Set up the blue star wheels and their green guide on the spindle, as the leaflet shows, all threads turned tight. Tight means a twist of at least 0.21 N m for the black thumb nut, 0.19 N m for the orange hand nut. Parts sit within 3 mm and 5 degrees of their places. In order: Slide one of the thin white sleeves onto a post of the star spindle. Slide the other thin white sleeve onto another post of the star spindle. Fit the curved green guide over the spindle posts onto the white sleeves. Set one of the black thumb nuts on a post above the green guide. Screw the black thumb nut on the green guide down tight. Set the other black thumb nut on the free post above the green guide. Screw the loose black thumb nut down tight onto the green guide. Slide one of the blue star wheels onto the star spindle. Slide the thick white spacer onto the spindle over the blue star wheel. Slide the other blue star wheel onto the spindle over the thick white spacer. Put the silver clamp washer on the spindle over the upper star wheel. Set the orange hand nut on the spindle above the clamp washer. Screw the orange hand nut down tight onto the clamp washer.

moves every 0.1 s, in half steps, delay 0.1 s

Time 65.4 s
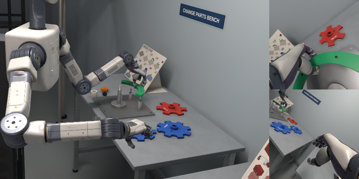C520 R517664554533586538556450565056t515511625i521582626m504582625r488583622l473585609e409640510 L522684765499600501413499451034t515478624i524429625m507429625r490457556l478458551e435673723

L501514498500506500500
L500506500
L500504500
hold
hold
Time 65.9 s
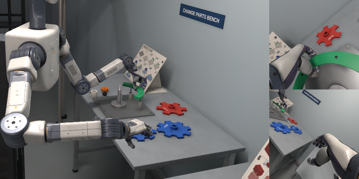C520 R517663554533586538556450565056t515511625i521582626m504582625r488583622l473585609e409640510 L523687765499600501410500457034t515478624i524429625m507429625r490457556l478458551e433673724

hold
L500504500497500501500
L500510500496498501500
L499512502
L500510500
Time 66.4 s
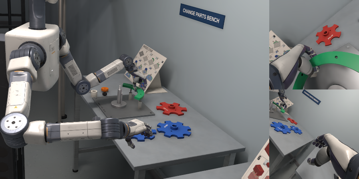C520 R517663554533586538556450565056t515511625i521582626m504582625r488583622l473585609e409640510 L523689765499600499410499456034t515478624i524429625m507429625r490457556l478458551e433673724

L500508500
L500508500
L500512500
L500518500
L500526500
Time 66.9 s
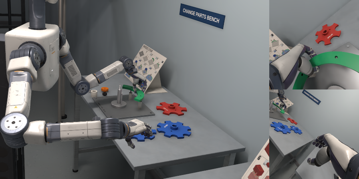C520 R517663554533586538556450565056t515511625i521582626m504582625r488583622l473585609e409640510 L523692765499600499410499456034t515478624i524430625m507429625r490457556l478458551e433674723

L500530500
L498524499
L500514500
L500506500
hold
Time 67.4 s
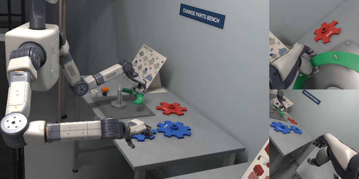C520 R517663554533586538556450565056t515511625i521582626m504582625r488583622l473585609e409640510 L523697765499600499410499456034t515478624i524430625m507429625r490457556l478458551e431675722

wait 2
Lt501487498i499506499m500505499
Lt500501500i500501500m500501500
Lt500502500i500498500m500498500
Lt500504500i500496500m500496500
Lt500505500i500494500m500493500r500501502l500501501
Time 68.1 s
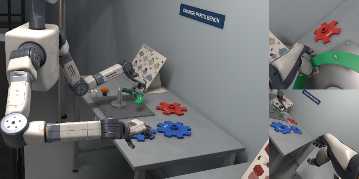C520 R516664554533586538556450565056t515511625i521582626m504582625r488583622l473585609e409640510 L523698765499600499410499456038t515481625i524428626m507428625r490457556l478458551e431675722

Lm500495500r500500504l500501504
Lt500502500m500498500r500501504l500501503
Lr500503504l501501505
Lt500499500r500502504l500500503
Lr500501505l500500503
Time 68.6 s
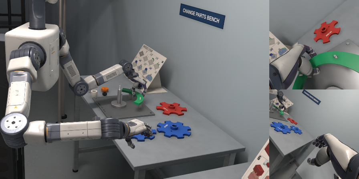C520 R517663554533586538556450565056t515511625i521582626m504582625r488583622l473585609e409640510 L523698765499600499410499456047t515485625i524423626m507423625r490459561l478460556e431675722

hold
hold
L497482501501498498500t500499500i500501500m500501500r500500501l501501502
L490462505504496495500r500500501
L467450516506490489500
